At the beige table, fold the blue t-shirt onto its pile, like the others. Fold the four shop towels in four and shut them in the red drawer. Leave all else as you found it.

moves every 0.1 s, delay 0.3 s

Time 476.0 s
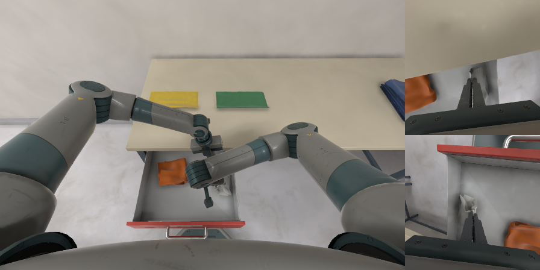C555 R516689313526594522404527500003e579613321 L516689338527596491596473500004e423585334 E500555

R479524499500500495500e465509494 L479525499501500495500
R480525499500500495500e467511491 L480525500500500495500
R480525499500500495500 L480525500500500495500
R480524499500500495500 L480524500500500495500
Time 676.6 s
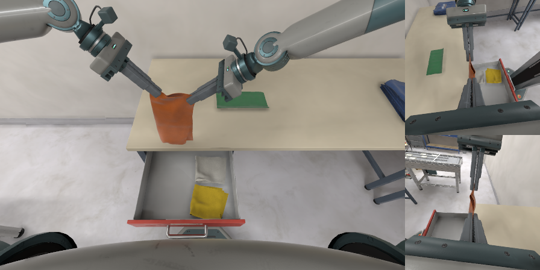C555 R491596348425565506508501600003e609505320 L468591348562579497499497400003e360533298 E500555

R487505462494498497500 L484516461495500499500
R487512459494499499500 L484518459494500500500e484509472
R487518457494499500500 L484520457494500501500
R488523455494499501500 L486523456494500501500
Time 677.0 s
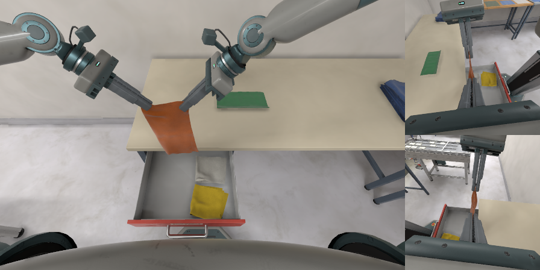C554 R487595338434575496501507600003e599496320 L462594338568573495501493400003e352540287 E500555

R490527455495500501500 L488525455494500501500
R494529457495500501500 L492527457494500501500
R497530460495500500500 L495528460494501501500
R500531462495500500500 L498530462495501501500
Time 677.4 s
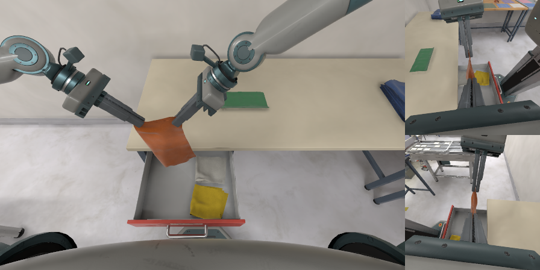C554 R482600326435575490500513599003e591496323 L458600326569572491501487401003e346543278 E500555

R501532464495500500500 L499532465496501501500
R502535466496500501500 L500535466496500501500
R502537468496500501500 L500537468496500501500
R502536471 L500536471496500501500
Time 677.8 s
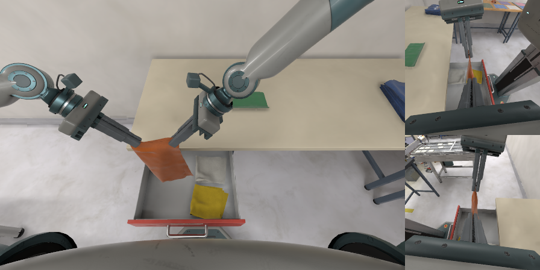C554 R480609314435575486500518598003e582497326 L456609314569571487501482402003e343547271 E500555

R502533475497500500500 L500534475
R502527480 L500528481
R502521485 L500522486499500501500
R502513490 L500513491499500501500e501501503
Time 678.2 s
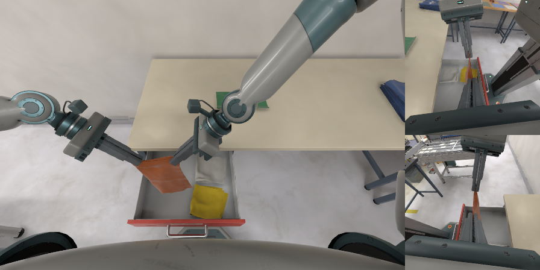C554 R480620305434574483500522598003e573502330 L456620304569571484501477403003e342551267 E500555

R502507494
hold
hold
L500500499
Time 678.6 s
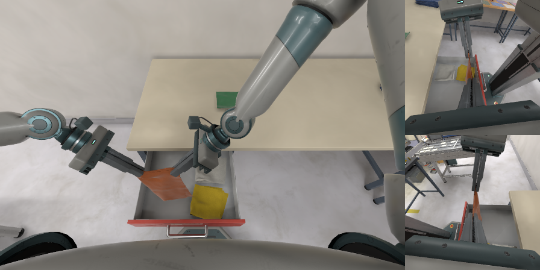C554 R480628300435574482500524597003e566507333 L456627299569570483500476403003e342554266 E500555

hold
hold
hold
hold
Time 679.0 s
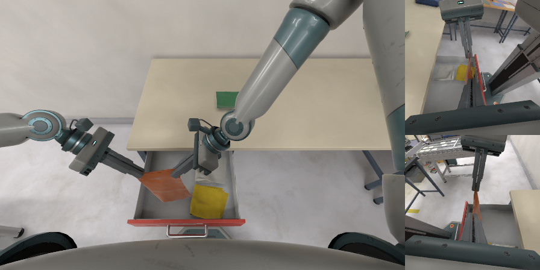C554 R480628299435574482500524597003e565508333 L456628299569570483501475403003e342553267 E500555

hold
hold
hold
hold
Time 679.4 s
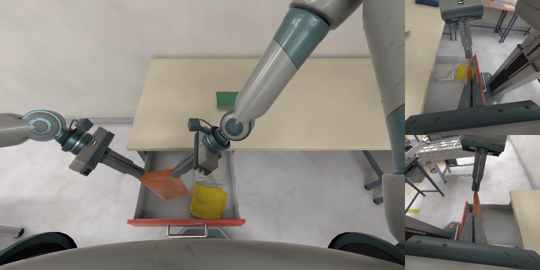C554 R480628299435574482500524597003e565508333 L456628299569570483501475403003e342553267 E500555

hold
hold
hold
hold
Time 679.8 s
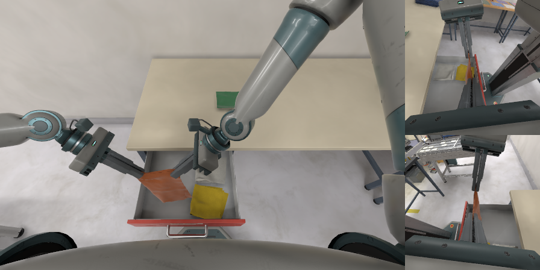C554 R480628299435574482500524597003e565508333 L456628299569570483501475403003e342553267 E500555

hold
hold
hold
hold
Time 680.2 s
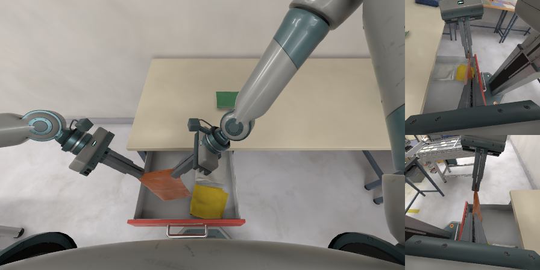C554 R480628299435574482500524597003e565508333 L456628299569570483501475403003e342553267 E500555

hold
hold
hold
hold
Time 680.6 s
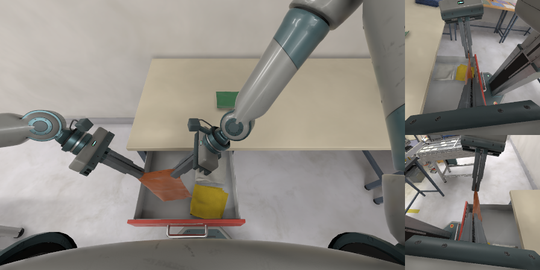C554 R480628299435574482500524597003e565508333 L456628299569570483501475403003e342553267 E500555

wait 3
R501502499 L500503499
R501506499 L499506500
R500513500499500501500 L498511500
R499518500 L497516501500501501500
R498523501 L497520502
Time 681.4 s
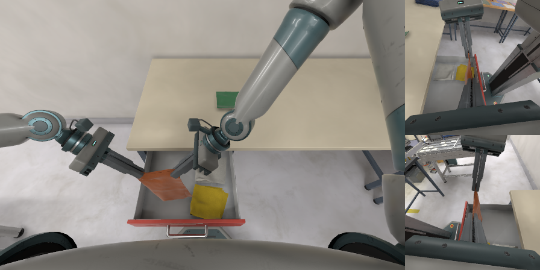C554 R480629299435574482500524597003e565508333 L456628299569570483501475403003e342553267 E500555

R499526502 L497523504
R499525507 L498523508501500502500
R500524512501501500500 L498523514
R501522520 L500521520502500501500
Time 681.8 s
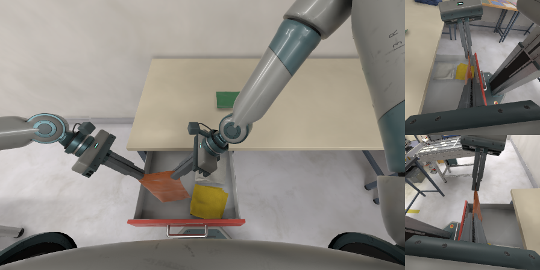C554 R480633299434573481500525597003e565513335 L455632299569570482500475403003e342554268 E500555

R502520525502500500500 L500520526
R502519528502500500500 L501519528502500501500
R502519528 L501519528502500501500
R502519527502500500500 L500519526502500501500
